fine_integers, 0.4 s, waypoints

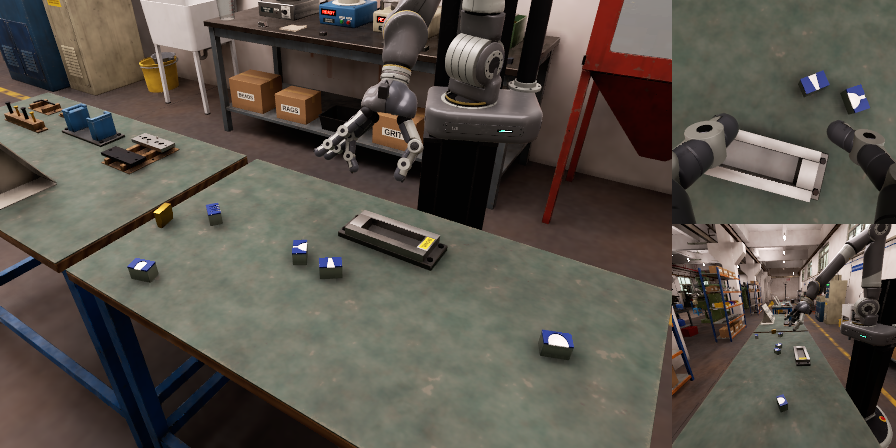R 475 -196 228, 52 -11 -85, -17 -99 3, 76, tips 0 -51 176, 30 121 161, 0 48 178, -30 121 161. Camera 1383 -95 708, -81 -17 -56, -19 98 -2
47458,-19644,22844,29406,-2398,8422,7606,0,-5135,17590,3034,12055,16068,0,4800,17786,-3034,12054,16069

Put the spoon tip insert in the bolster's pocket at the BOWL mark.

56315,-7201,19560,29509,-1149,9619,7615,0,-5090,17588,3034,12523,15614,0,4849,17789,-3034,12522,15615
